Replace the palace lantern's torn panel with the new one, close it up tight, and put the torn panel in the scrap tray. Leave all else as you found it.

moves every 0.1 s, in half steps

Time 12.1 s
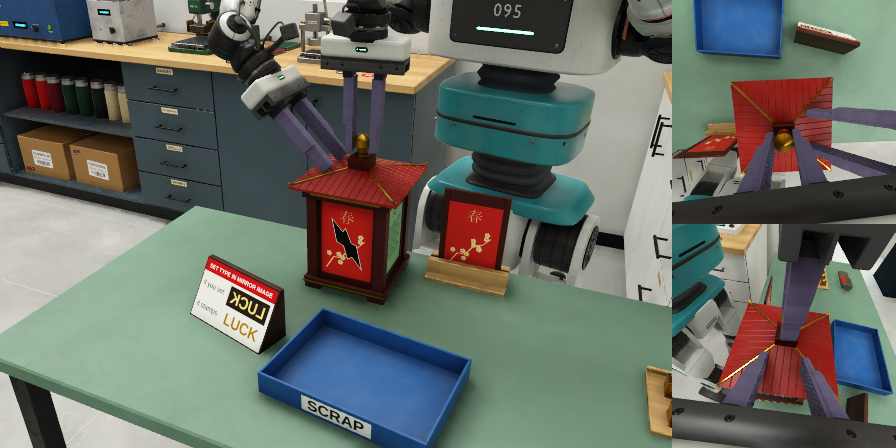C528 R500586473565570472460500408052e468496552 L510579468500600500402500520028e580492449

L498500501500388500500e499498504
L498500501500390500500e499500503
L498500501500390500500e499502498
L498500501500396500500e498500501
L498500501500424500500
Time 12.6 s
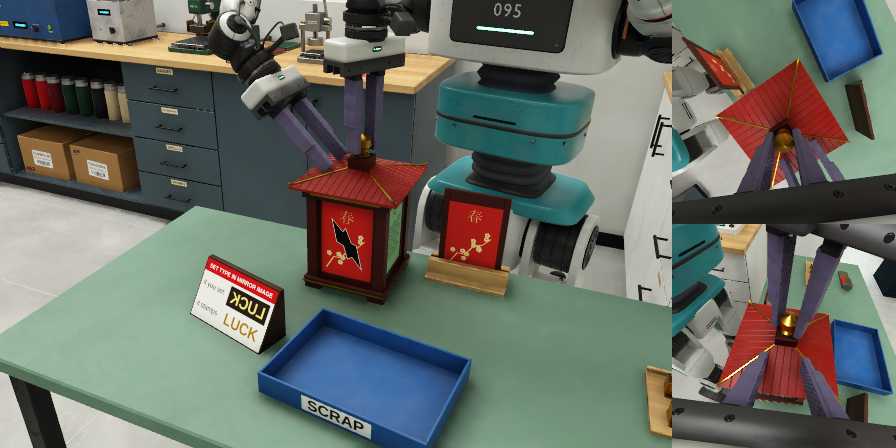C528 R500586473565570472460500408052e468496552 L510579468500600500430500429028e580491449

L498500501500458500511
L498500501500482500500
hold
hold
hold
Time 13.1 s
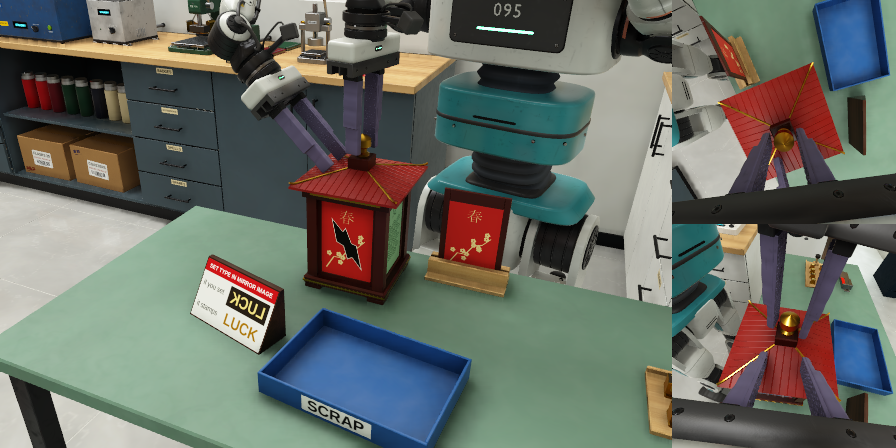C528 R500586473565570472460500408052e468496552 L510579469500600500440500420039e580491450

hold
L499500498500508500500
L499500498500544500500
L499500498500582500500
L500500500500600500500
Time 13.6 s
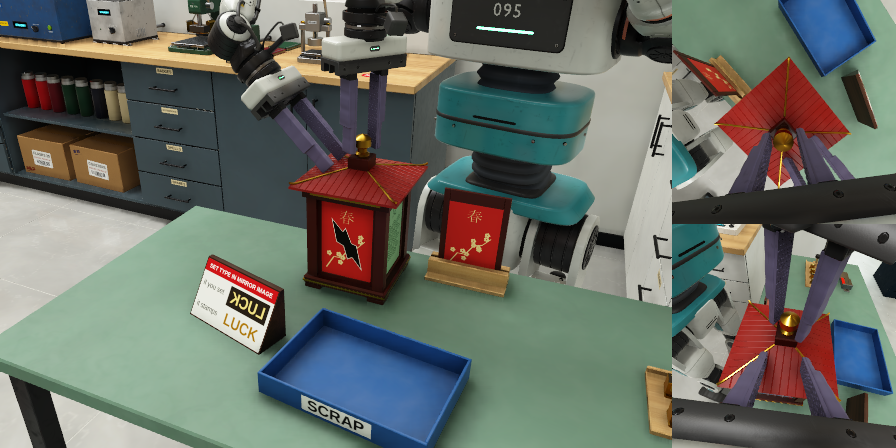C528 R500586473565570472460500408052e468496552 L510579468500600500412500452039e580493448

L500502500500604500500
L500502500499604498500
L499500498500604500500
L499500498500604500500
L499500498500604500500
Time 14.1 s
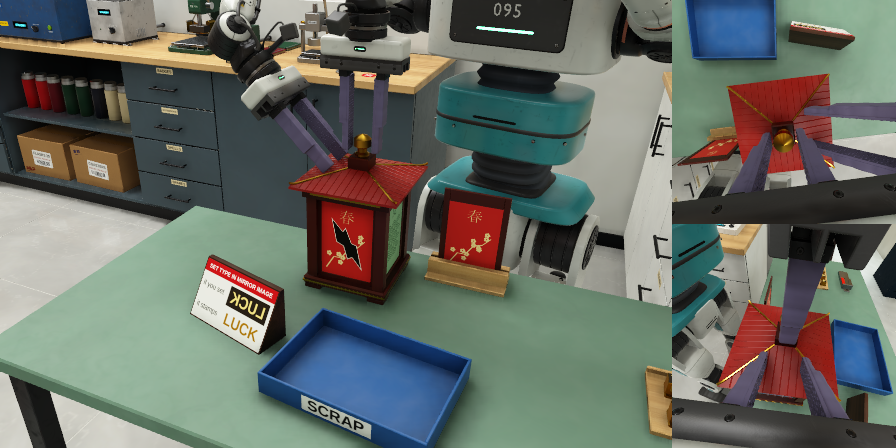C528 R500586473565570472460500408052e468496552 L510579468500600500411500546039e580499443

L500500500500604500500
L500502500500604500500
L500502500500604500500
L499500498500602500500
L499500498500604500500
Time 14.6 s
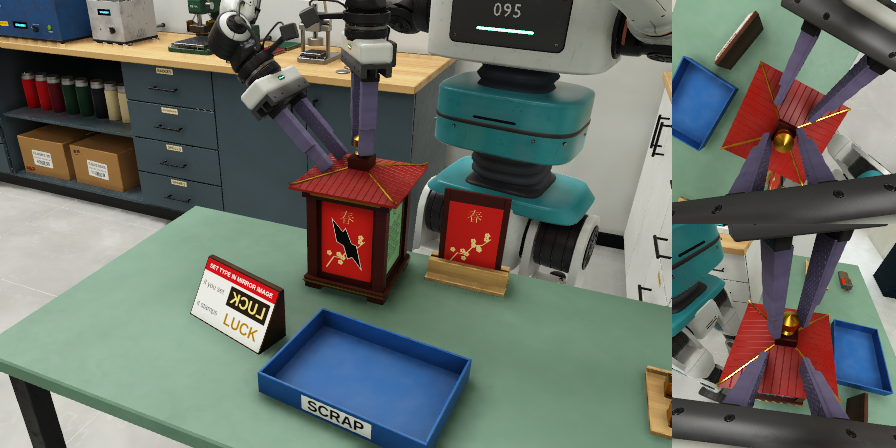C528 R500586473565570472460500408052e468496552 L510579468500600500489500599039e579505439

L500500500500604500500
L500502500500604500500
L498502501500604500500
L497500499500604500500
L500500500500604500500e497508499
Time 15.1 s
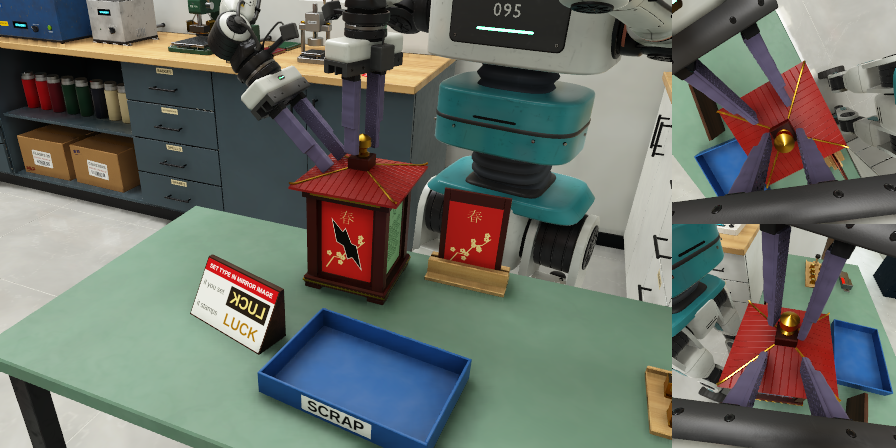C528 R500586473565570472460500408052e468496552 L510579468500600500576500565039e579510437

L500500500500604500500
L500500500500604500500
L499500498500604500500
L499502498500604500500
L500502500499604498500
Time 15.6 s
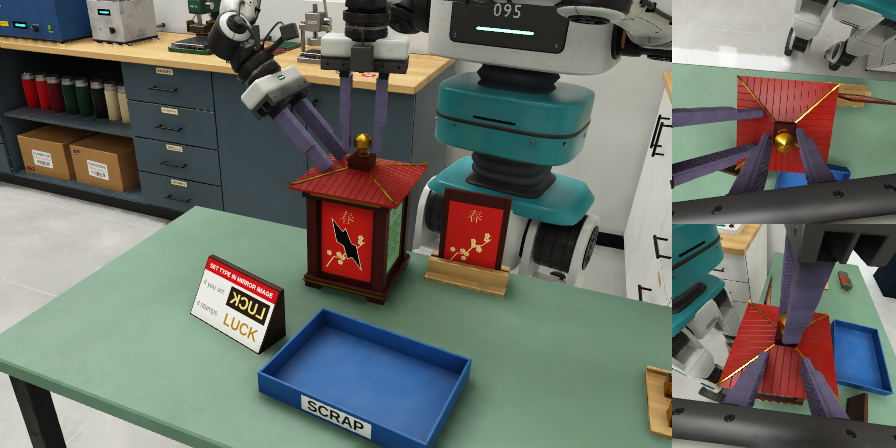C528 R500586473565570472460500408052e468496552 L510579468500600500596500472039e578514436

L500500500499604498500
L498500501500604500500
L499502498500604500500
L500502500500604500500
L500500500500596500461
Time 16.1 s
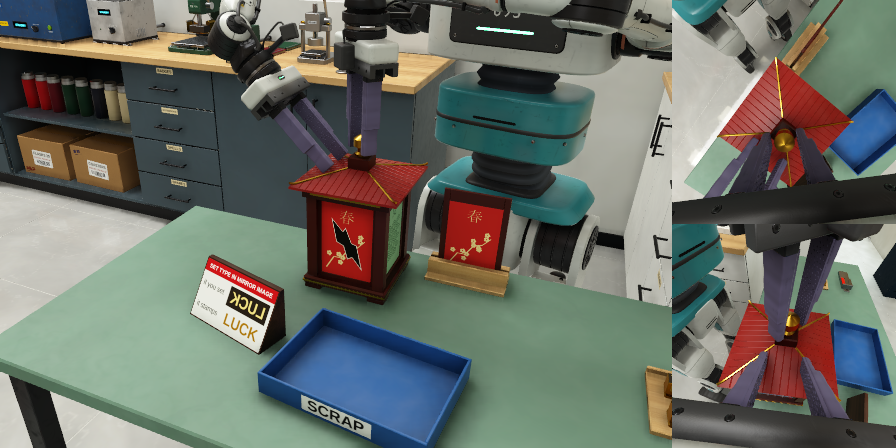C528 R500586473565570472460500408052e468496552 L510579468500600500531500405039e578517436

L500500500500562500500
L500500500500524500500
hold
hold
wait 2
L498500501500454500500
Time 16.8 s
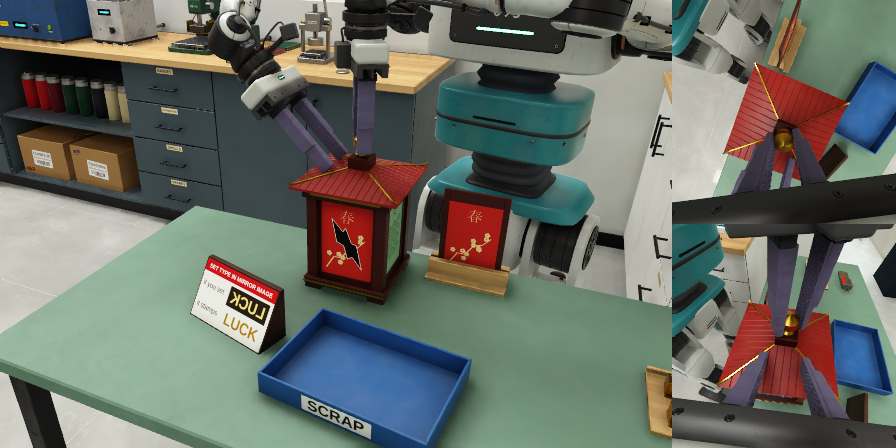C528 R500586473565570472460500408052e468496552 L510579468500600500513500401028e578518436

L498500501500408500500
L498500501500392500500
L498500501500392500500e503482503
L498500501500392500500
L498500501500392500500
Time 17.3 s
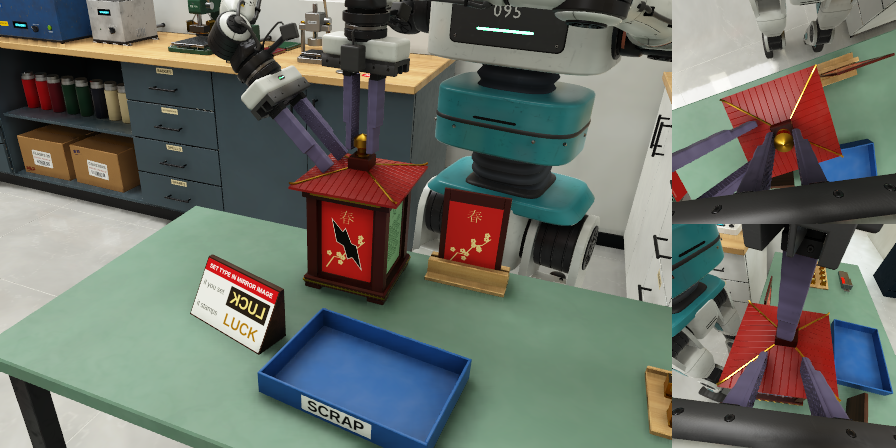C528 R500586473565570472460500408052e468496552 L510579468500600500588500452028e578515436

L498500501500392500500
L498500501500390500500
L498500501500390500500
L498500501500392500500
L498500501500392500500
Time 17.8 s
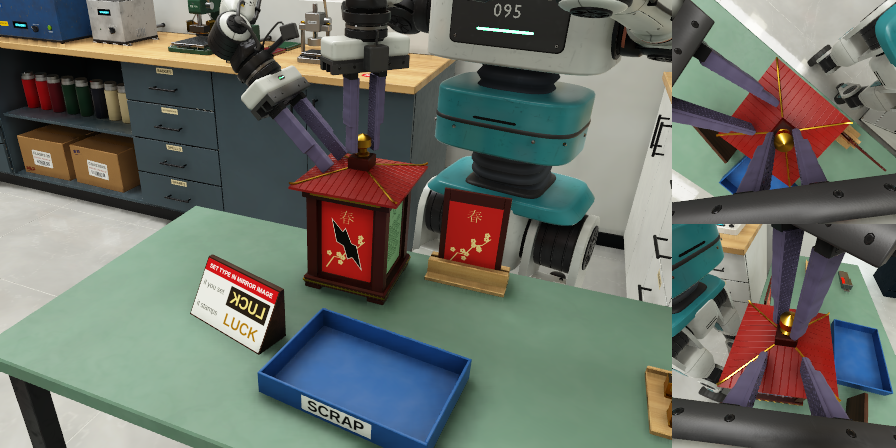C528 R500586473565570472460500408052e468496552 L510579468500600500586500550028e579511437

L498500501500390500500
L498500501500390500500e501476510
L498500501500392500500
L498500501500392500500
L498500501500392500500
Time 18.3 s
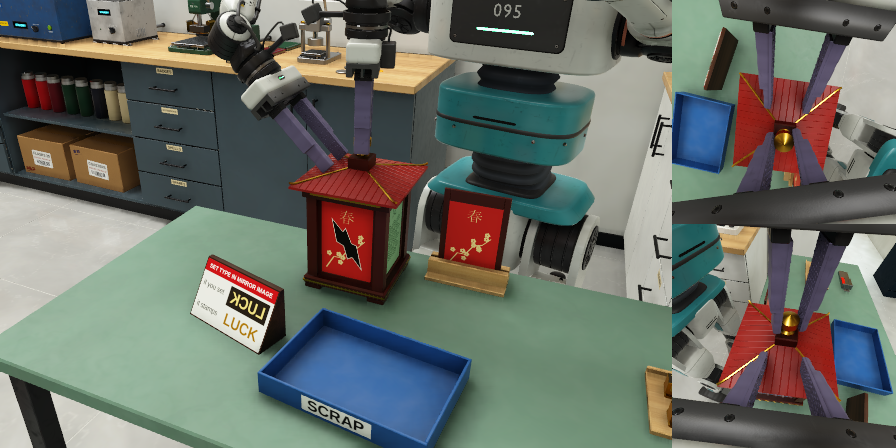C528 R500586473565570472460500408052e468496552 L511579468500600500502500600028e579506439

L498500501500392500500
L498500501500390500500
L498500501500390500500
L498500501500392500500
L497500499500392500500
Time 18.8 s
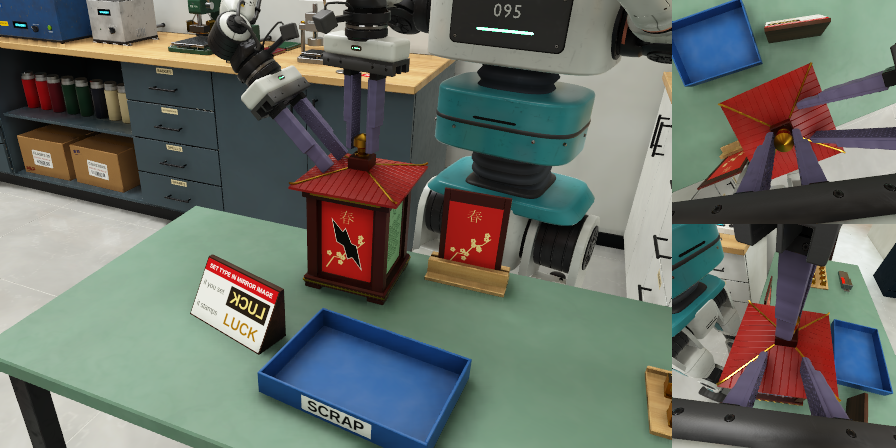C528 R500586473565570472460500408052e468496552 L510579468500600500422500562028e580501441

L497500499500390500500
L497500499500390500500e501472521
L497500499500392500500
L498500501500392500500
L498500501500396500500
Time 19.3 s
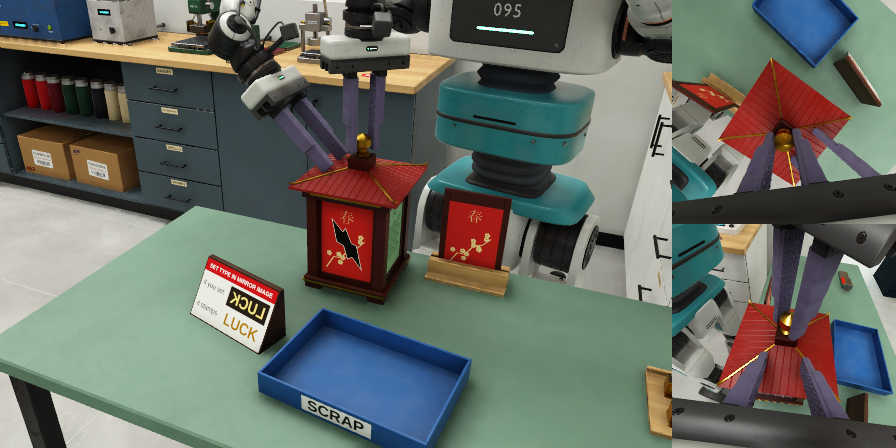C528 R500586473565570472460500408052e468496552 L510579468500600500410500456028e580494447

L498500501500426500500
L498500501500458500511
L498500501500482500500
hold
hold
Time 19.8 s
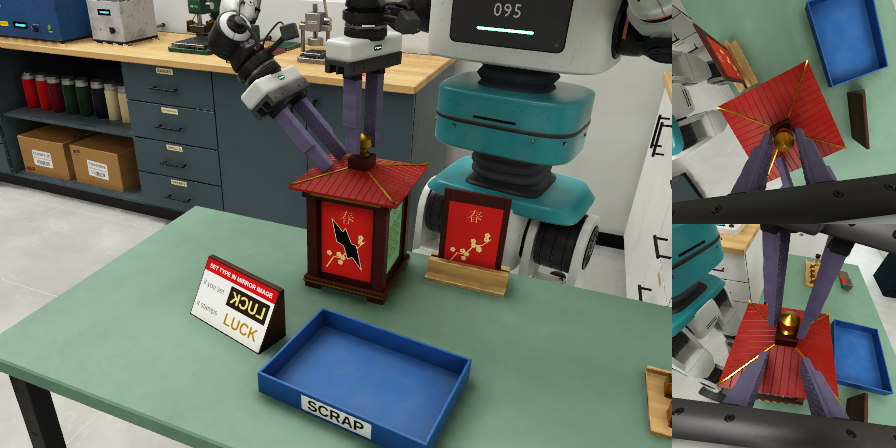C528 R500586473565570472460500408052e468496552 L510579469500600500434500425039e580492449

L501500497500508500500
L501502497500544500500
L499502498500582500500
L499500498500602500500
L499500498500604500500
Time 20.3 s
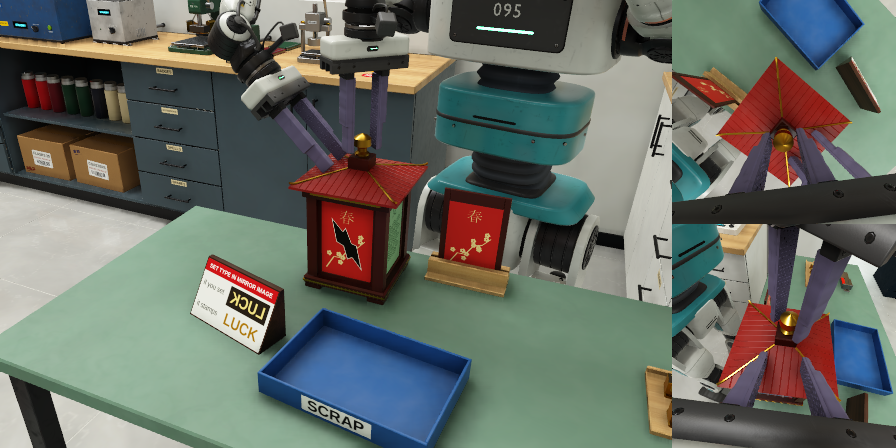C528 R500586473565570472460500408052e468496552 L510579468500600500405500468039e580495446

L500500500500604500500
L500500500500604500500
L500502500500604500500
L497502499500604500500
L499500498500604500500
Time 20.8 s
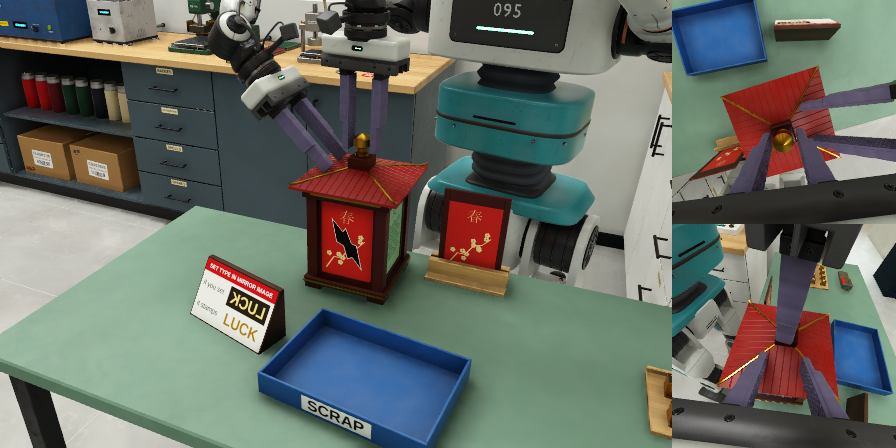C528 R500586473565570472460500408052e468496552 L510579468500600500421500561039e579502441

L500500500500604500500
L500500500500606500500
L499502498500606500500
L499502498500604500500
L500500500500604500500e502512493
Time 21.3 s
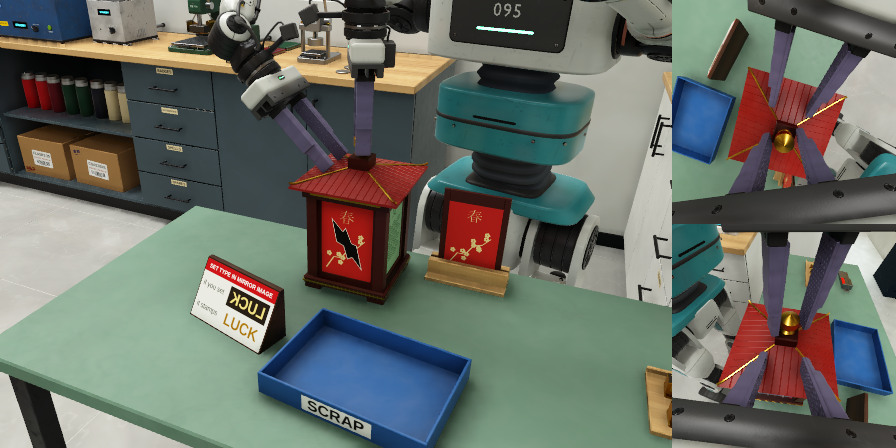C528 R500586473565570472460500408052e468496552 L510579468500600500507500600039e579507438

L498500501500604500500
L500502500500604500500
L500500500500604500500
L500500500500604500500
L498500501500604500500
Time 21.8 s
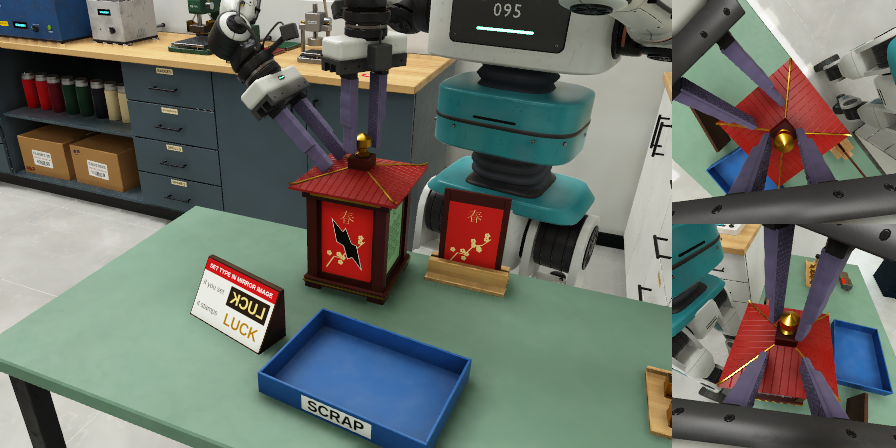C528 R500586473565570472460500408052e468496552 L510579468500600500582500558039e579511437

L499502498500604500500
L499502498500604500500
L499500498500604500500
L500500500499606498500
L499500498499606498500
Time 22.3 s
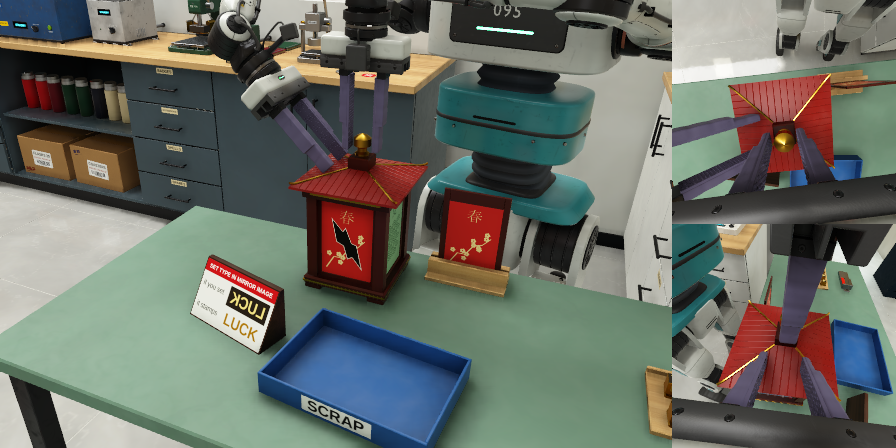C528 R500586473565570472460500408052e468496552 L510579468500600500589500455039e578515436

L498500501500604500500
L498502501500604500500
L500502500500604500500
L500500500500598500461
L500500500500562500500
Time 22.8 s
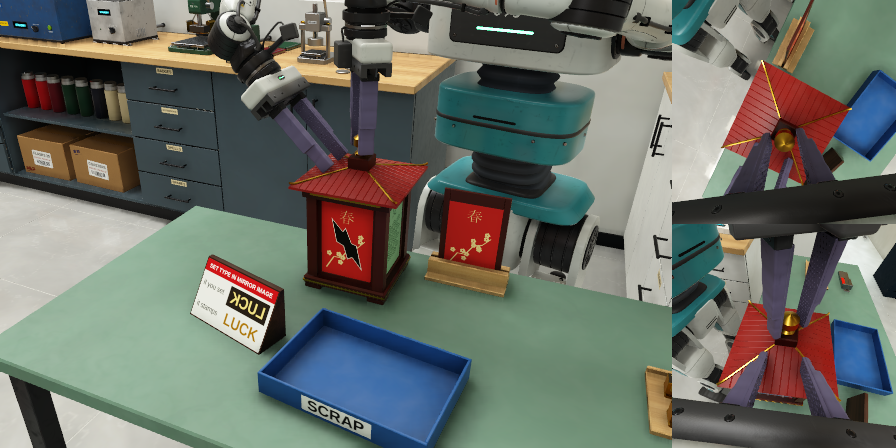C528 R500586473565570472460500408052e468496552 L510579468500600500513500401039e578518435

L499500498500524500500
hold
hold
hold
hold
hold
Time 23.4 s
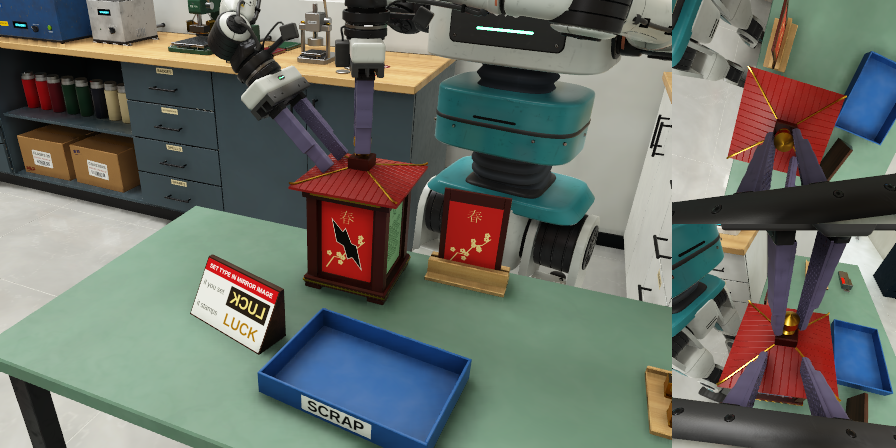C528 R500586473565570472460500408052e468496552 L510579468500600500503500400028e578519435

L500502500500456500500e501488502
L500500500500414500500
L500500500500398500500
L500502500500398500500
L500502500500398500500
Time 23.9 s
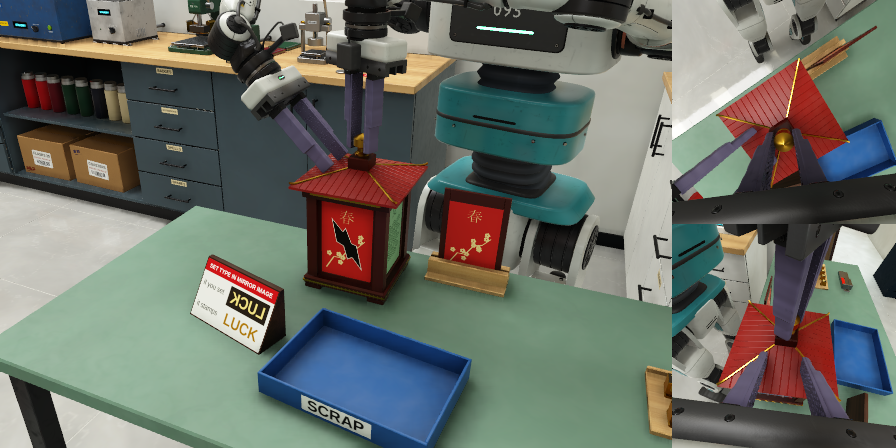C528 R500586473565570472460500408052e468496552 L510579468500600500573500432028e578516436

L498500501500398500500
L498502501500396500500
L499502503500396500500
L499502503500398500500
L499502503500398500500
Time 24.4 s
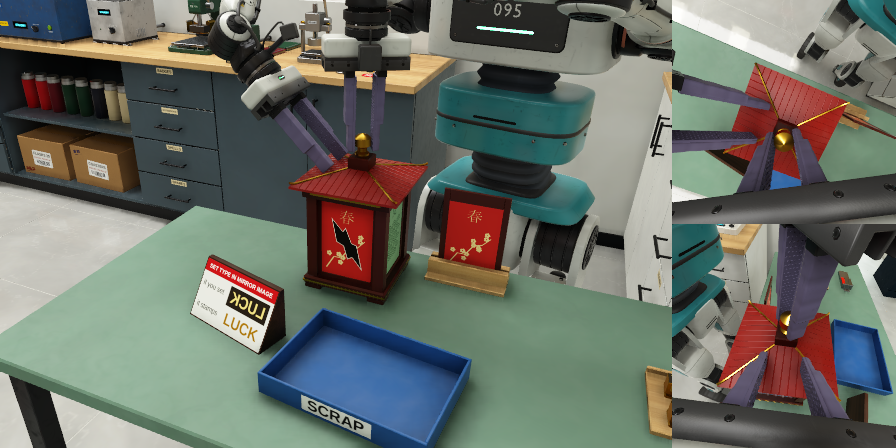C528 R500586473565570472460500408052e468496552 L510579468500600500598500522028e578513436

L499500503500398500500
L498500501500398500500e502480508
L496502501500396500500
L496502501500396500500
L496502501500398500500
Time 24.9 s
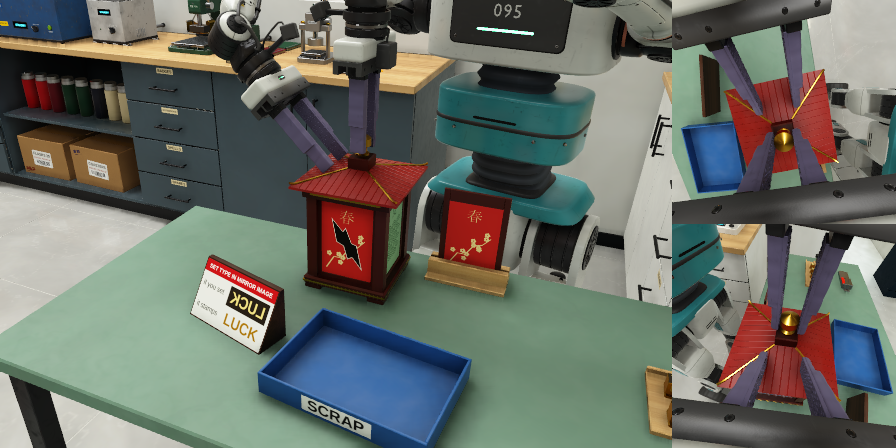C528 R500586473565571472460500408052e468496552 L511579468500600500537500593028e579509438

L496502501500398500500
L496500501501396502500
L496500501501396502500
L496502499500398500500
L496502499500398500500
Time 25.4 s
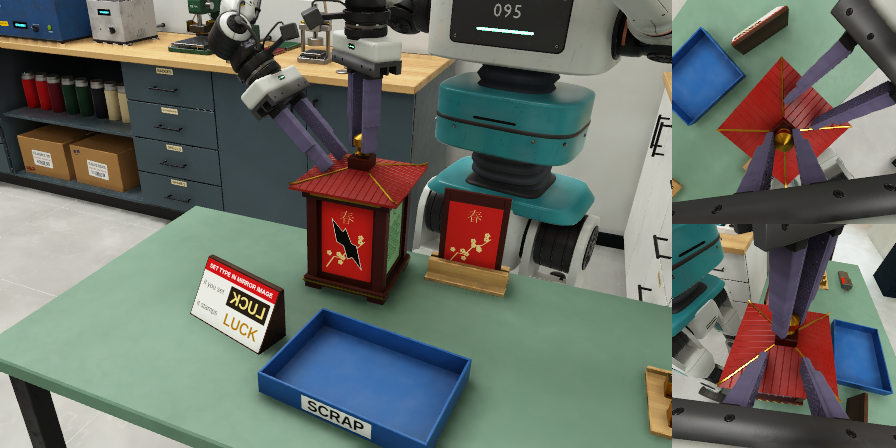C528 R500586473565571472460500408052e468496552 L511579468500600500444500583028e579504440

L496502499501396502500e502474512
L497502499500396500500
L497500499500398500500
L497500499498398501500
L497502499498398501500
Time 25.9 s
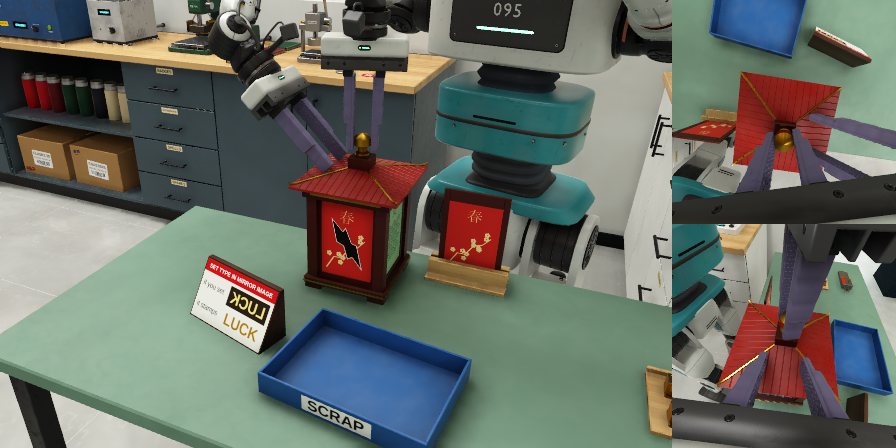C528 R500586473565570472460500408052e468496552 L510579469500600500401500511028e580498443

L497502499500396500500
L497502499500396500500
L497502499500402500500
L499502498500430500500
L499502498500460500511
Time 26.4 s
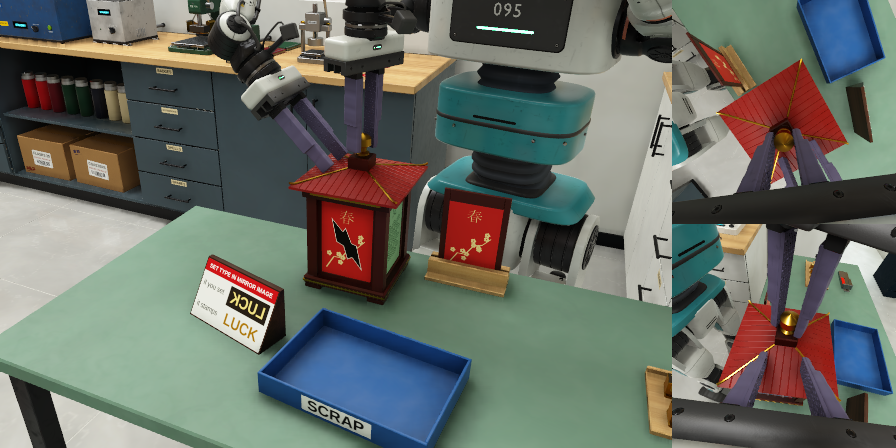C528 R500586473565570472460500408052e468496552 L510579468500600500430500429028e580493447

L499502498500482500500
hold
hold
hold
hold
hold
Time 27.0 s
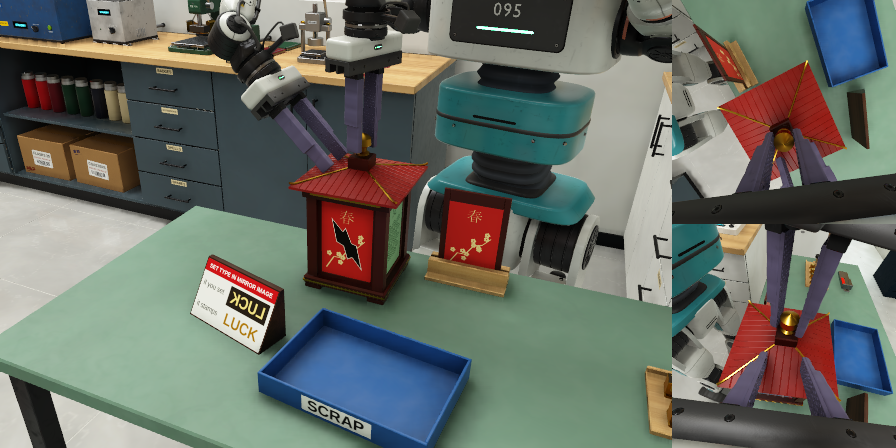C528 R500586473565570472460500408052e468496552 L510579468500600500433500425038e580492448

hold
L498500501500508500500
L498500501500544500500
L500500500500582500500
L499500498500600500500
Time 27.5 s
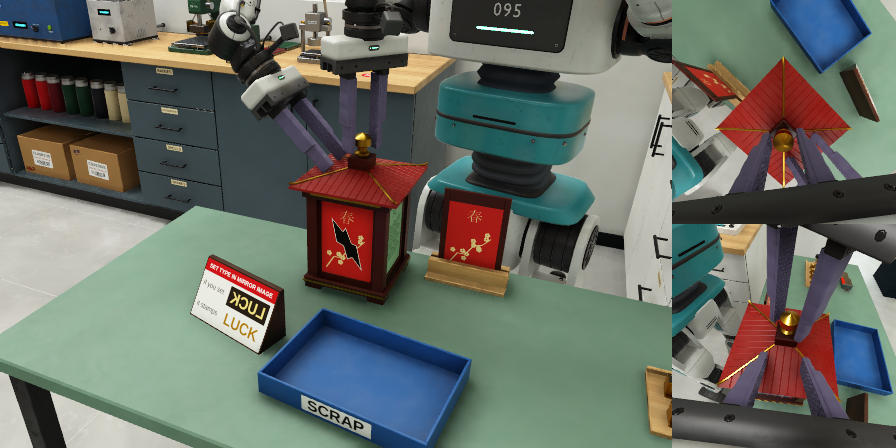C528 R500586473565570472460500408052e468496552 L510579468500600500409500459039e580495446

L500500500500604500500
L500500500500604500500
L500500500500604500500
L500500500500604500500
L499502498500606500500
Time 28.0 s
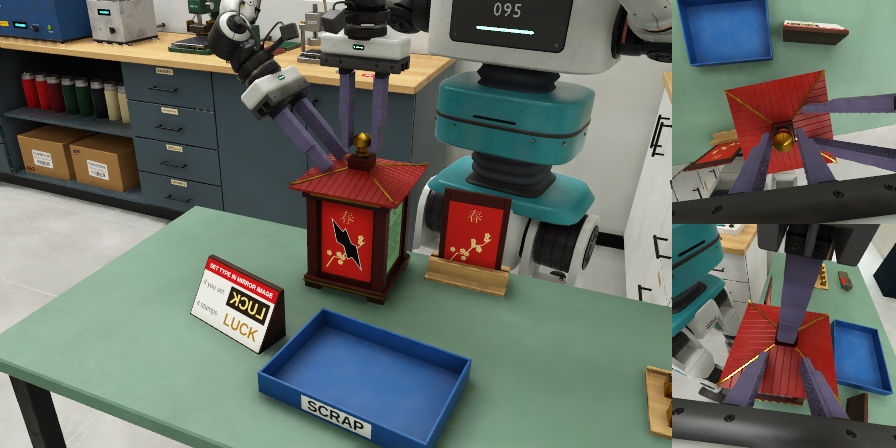C528 R500586473565570472460500408052e468496552 L510579468500600500415500553039e580501441

L499502498500606500500
L500500500500604500500
L498500501500604500500
L500500500500604500500
L500502500500604500500e500512494
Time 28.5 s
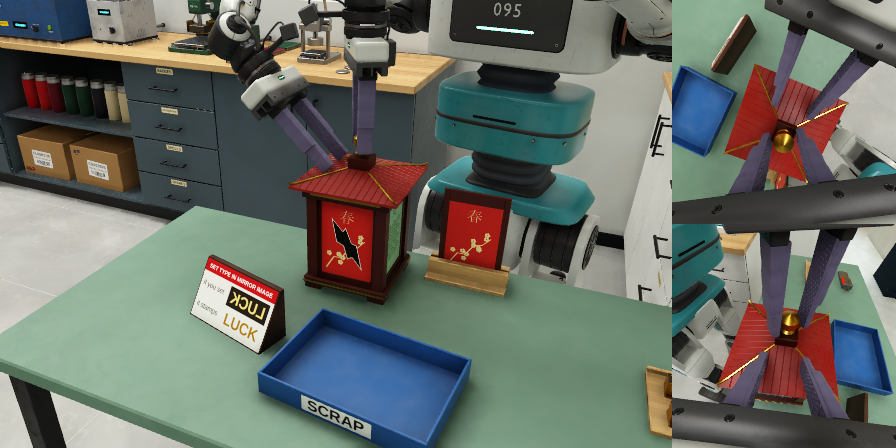C528 R500586473565570472460500408052e468496552 L510579469500600500498500600039e579507439

L499502498500604500500
L497500499500604500500
L500500500500604500500
L500500500500604500500
L500502500500604500500
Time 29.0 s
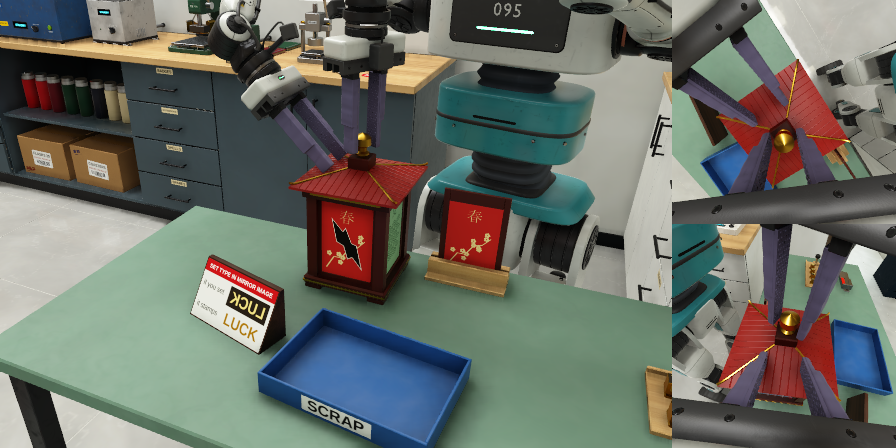C528 R500586473565570472460500408052e468496552 L510579468500600500582500558039e579511437

L499500498500604500500
L499500498500606500500
L498500501499604498500
L500502500499604498500
L500502500500604500500
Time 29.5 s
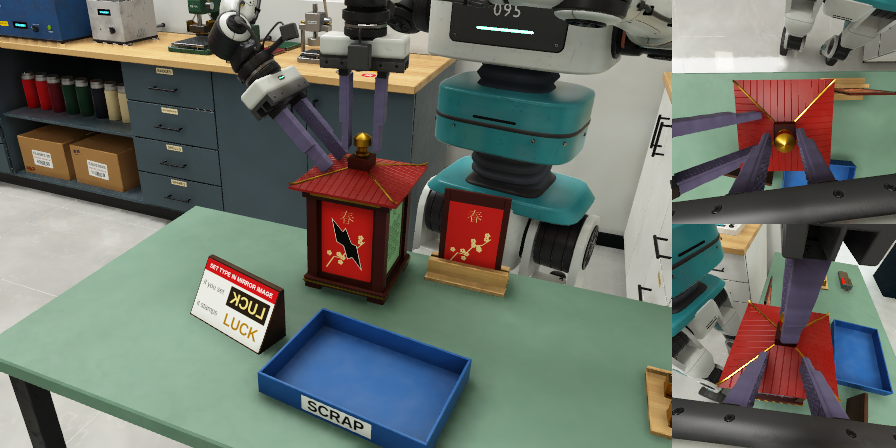C528 R500586473565570472460500408052e468496552 L510579469500600500596500473039e578515436

L499500498500604500500
L500500500500604500500
L498502501500606500500
L500500500500606500500
L500500500499598498461
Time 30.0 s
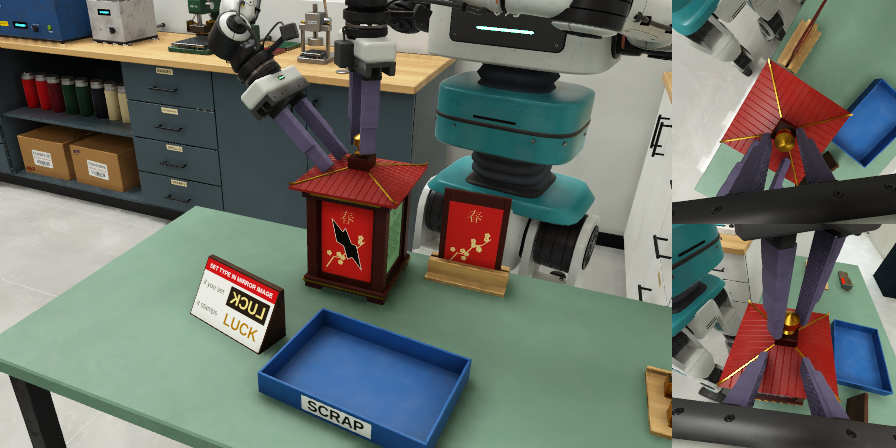C528 R500586473565570472460500408052e468496552 L510579469500600500521500402039e578518435

L499502498500562500500
L497502499500524500500
hold
L500500500
hold
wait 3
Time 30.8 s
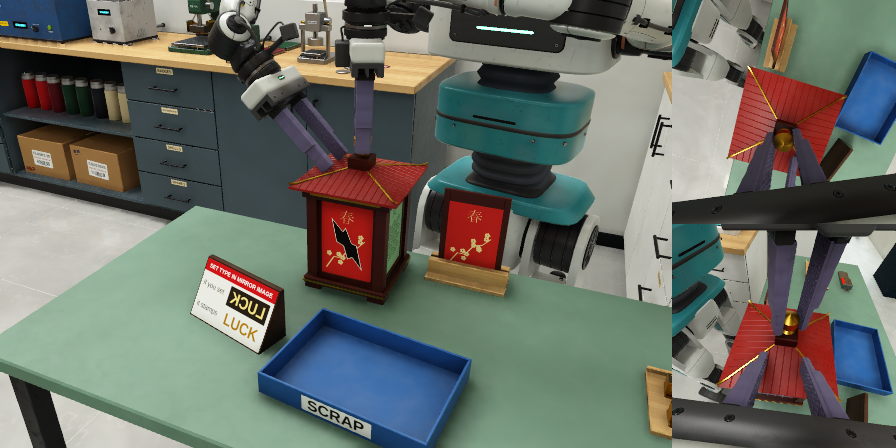C528 R500586473565570472460500408052e468496552 L510579468500600500503500400028e577519435

L500500500500456500500
L500500500500414500500
L500500500500398500500e501482504
L500500500500398500500
L500500500500398500500
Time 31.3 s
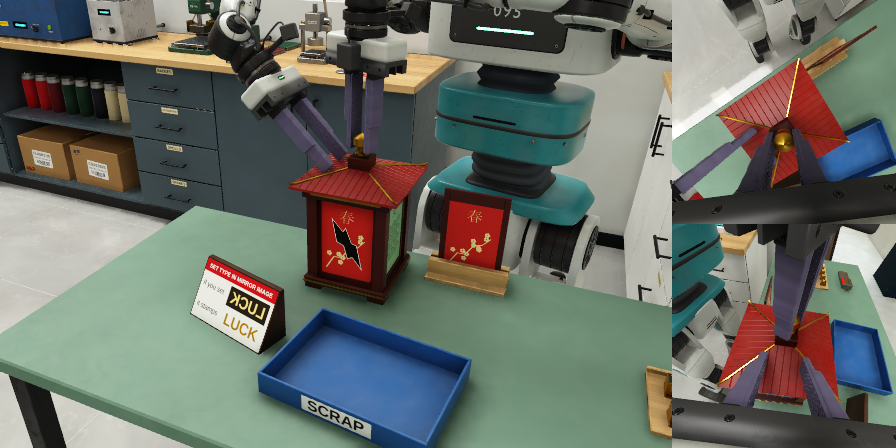C528 R500586473565570472460500408052e468496552 L510579468500600500573500432028e578516436

L500500500500396500500
L499500503500396500500
L499500503500398500500
L499500503500398500500
L499500503500398500500
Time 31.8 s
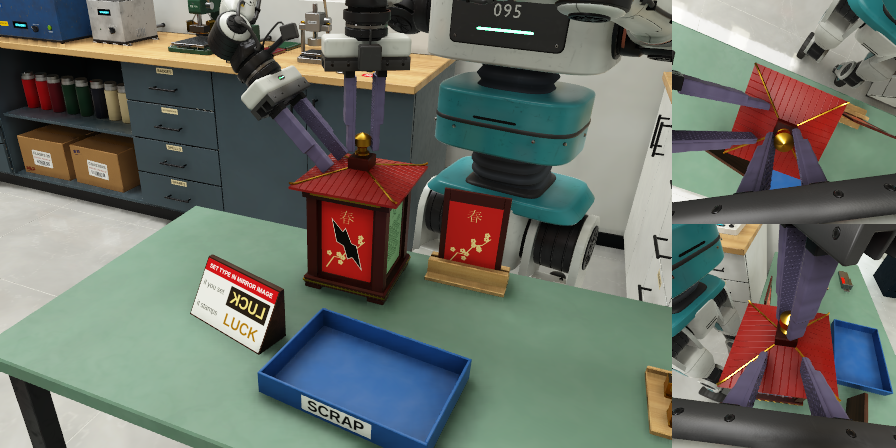C528 R500586473565570472460500408052e468496552 L510579468500600500598500522028e578513436

L499500503500396500500
L498500501500396500500
L496500501500398500500
L496500501500398500500
L496500501500396500500e503476510
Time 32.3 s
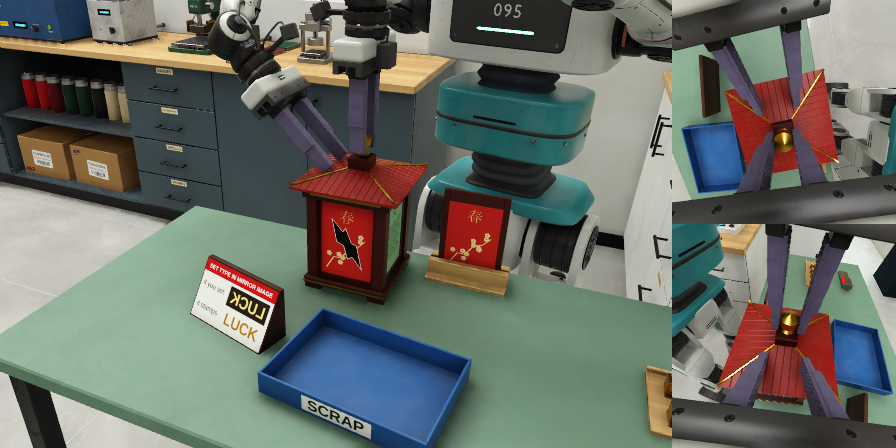C528 R500586473565571472460500408052e468496552 L511579468500600500537500593028e579510438

L496500501501396502500
L496500501501398502500
L496500501501398502500
L496500499500396500500
L496500499500396500500
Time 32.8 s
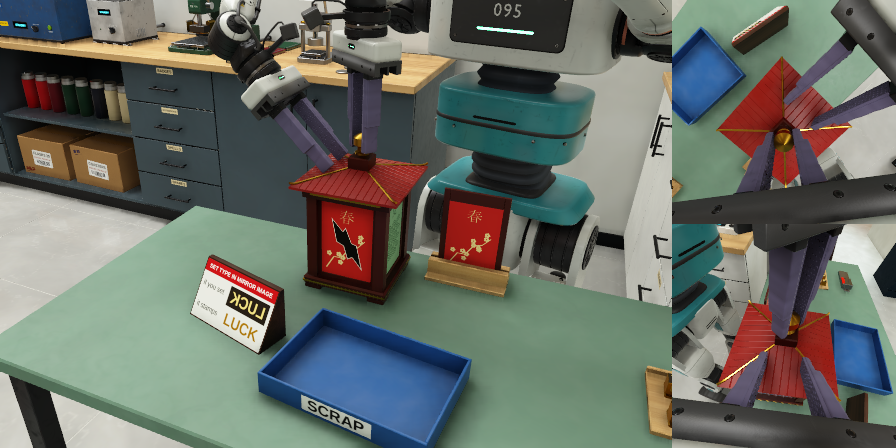C528 R500586473565570472460500408052e468496552 L511579468501600500444500583028e579504440

L496500499501398502500
L497500499501398502500
L497500499500396500500
L497500499500396500500
L497500499498398501500
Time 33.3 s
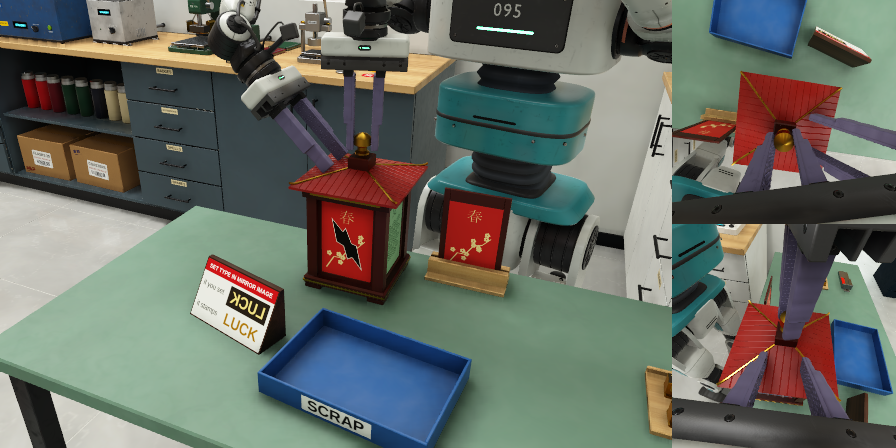C528 R500586473565570472460500408052e468496552 L510579469500600500400500501028e580499443

L497500499498398501500
L497500499500396500500
L499500498500402500500
L499500498500430500500
L499500498500460500511
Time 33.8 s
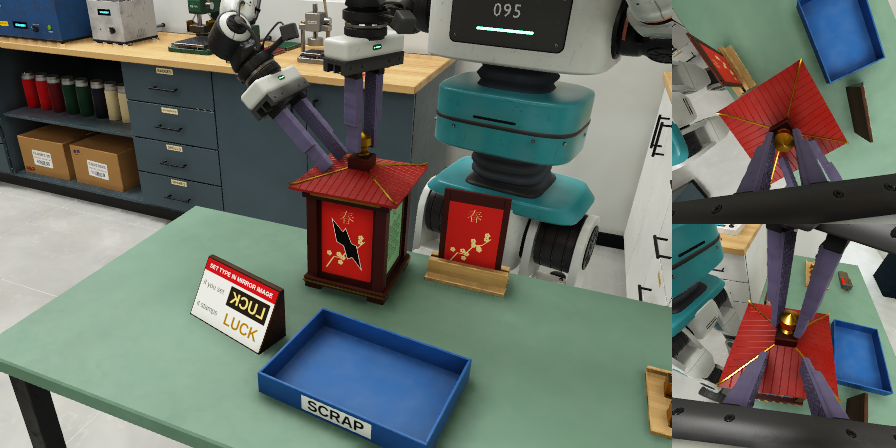C528 R500586473565570472460500408052e468496552 L510579469500600500428500431028e580494447

L499500498500482500500
hold
hold
hold
L500500500500500500500
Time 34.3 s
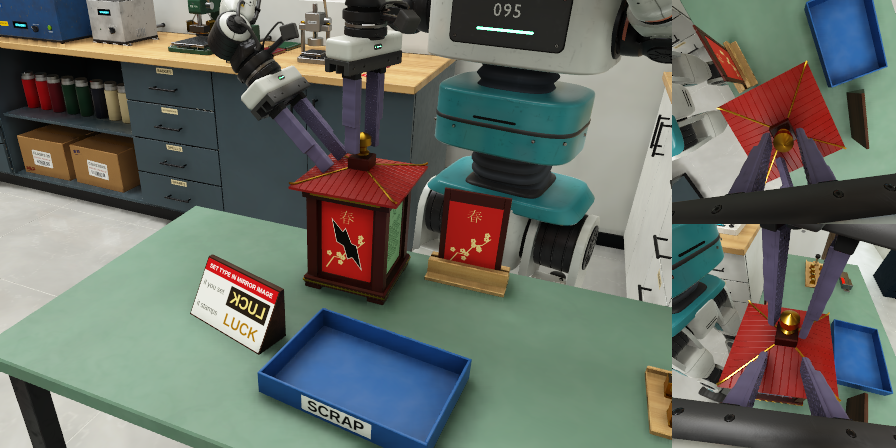C528 R500586473565570472460500408052e468496552 L510579468500600500433500425039e580493447

L500500500500506500500
L500500500500544500500
L500500500500584500500
L498502501500602500500
L499502498500604500500
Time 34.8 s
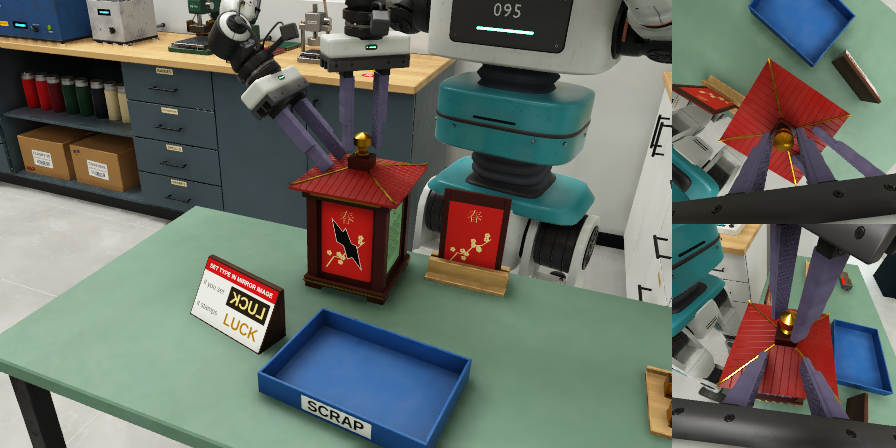C528 R500586473565570472460500408052e468496552 L510579469500600500403500478039e580497444

L499500498500604500500e498516488
L500500500500604500500
L498500501500604500500
L500502500500604500500
L499500498500604500500
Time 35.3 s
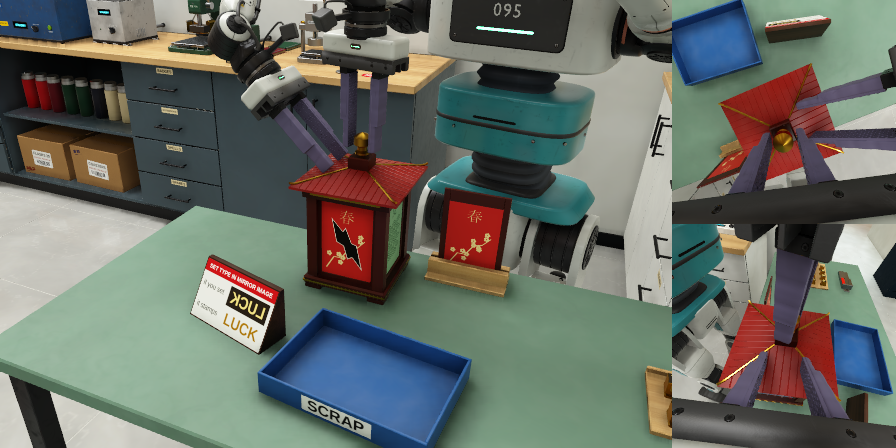C528 R500586473565570472460500408052e468496552 L510578469500600500427500569039e580502441

L500500500500604500500
L497500499500604500500
L499502498500604500500
L500502500500604500500
L500500500500604500500
